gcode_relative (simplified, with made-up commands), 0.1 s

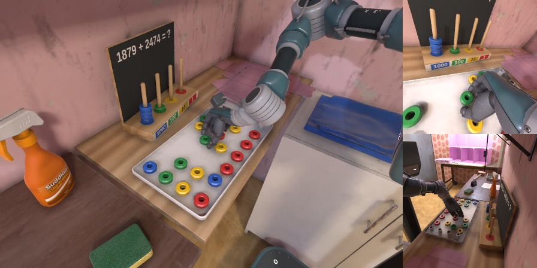R 467 31 20, 20 31 -93, 85 -53 1, 27, tips 15 18 125, 16 76 125, 6 44 74, -10 40 66, -22 39 59. Camera 170 425 457, 48 -59 -65, -74 -67 6

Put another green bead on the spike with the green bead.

G91 G1 X0.0 Y0.0 Z0.0 A0.0 B0.0 C0.0 S16.5
